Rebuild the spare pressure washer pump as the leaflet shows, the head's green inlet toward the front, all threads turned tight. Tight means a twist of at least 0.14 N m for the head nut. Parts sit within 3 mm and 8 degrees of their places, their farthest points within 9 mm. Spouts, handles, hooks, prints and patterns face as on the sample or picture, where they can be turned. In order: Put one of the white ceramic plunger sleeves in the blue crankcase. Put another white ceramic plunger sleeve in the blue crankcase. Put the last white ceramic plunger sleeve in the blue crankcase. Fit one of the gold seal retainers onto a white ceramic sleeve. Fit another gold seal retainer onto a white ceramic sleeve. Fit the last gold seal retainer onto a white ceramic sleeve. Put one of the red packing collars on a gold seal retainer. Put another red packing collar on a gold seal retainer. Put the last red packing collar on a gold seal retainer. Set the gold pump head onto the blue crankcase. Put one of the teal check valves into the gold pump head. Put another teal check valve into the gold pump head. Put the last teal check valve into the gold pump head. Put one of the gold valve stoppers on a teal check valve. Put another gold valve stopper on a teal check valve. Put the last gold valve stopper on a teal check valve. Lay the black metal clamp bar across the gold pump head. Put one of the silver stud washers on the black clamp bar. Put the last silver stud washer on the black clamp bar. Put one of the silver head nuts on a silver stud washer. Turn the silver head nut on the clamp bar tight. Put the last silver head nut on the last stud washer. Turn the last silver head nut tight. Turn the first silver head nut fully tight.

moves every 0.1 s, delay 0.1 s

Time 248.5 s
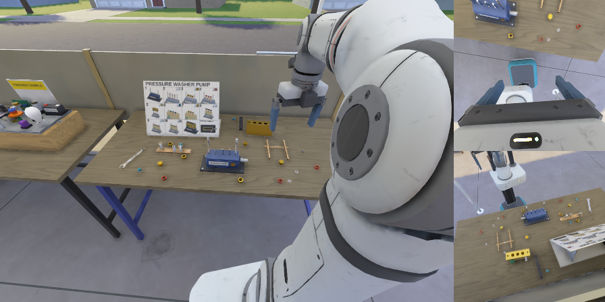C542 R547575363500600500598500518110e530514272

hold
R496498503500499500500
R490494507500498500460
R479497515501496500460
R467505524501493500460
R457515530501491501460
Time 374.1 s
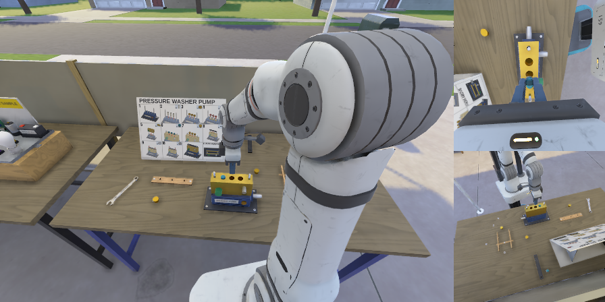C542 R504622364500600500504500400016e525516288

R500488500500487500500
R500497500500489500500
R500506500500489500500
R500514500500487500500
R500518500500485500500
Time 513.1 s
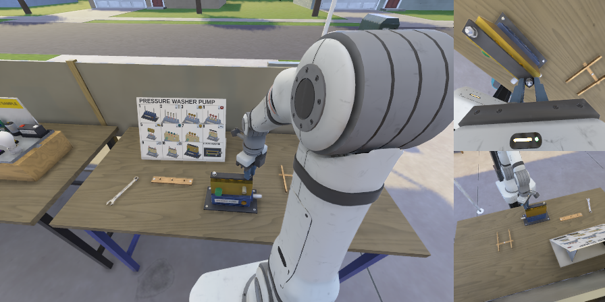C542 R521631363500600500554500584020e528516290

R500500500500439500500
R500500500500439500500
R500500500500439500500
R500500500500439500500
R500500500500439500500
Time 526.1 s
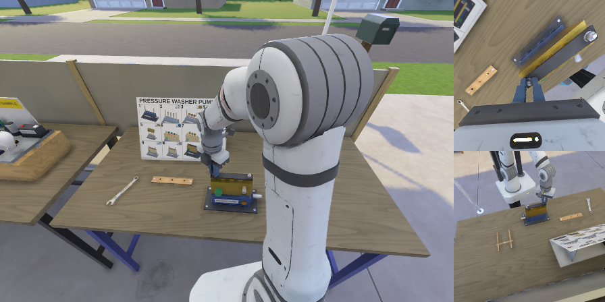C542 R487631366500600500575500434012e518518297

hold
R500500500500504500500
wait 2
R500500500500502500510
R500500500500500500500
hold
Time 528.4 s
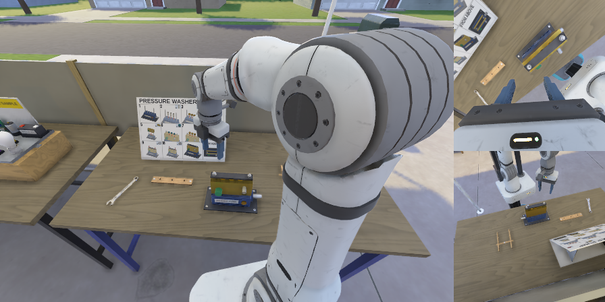C542 R487603366500600500574500433060e523515286

hold
hold
hold
hold
hold
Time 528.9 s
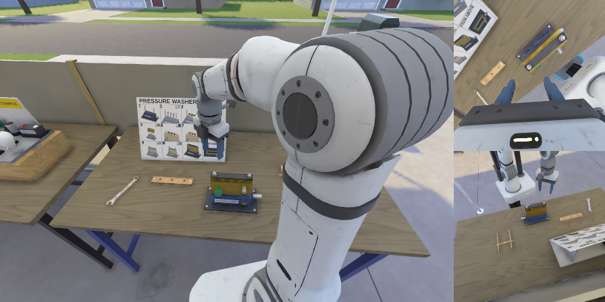C542 R487603366500600500574500433060e523515286

hold
hold
hold
hold
hold
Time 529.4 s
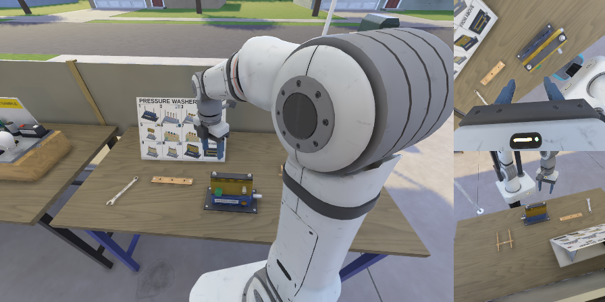C542 R487603366500600500574500433060e523515286

done
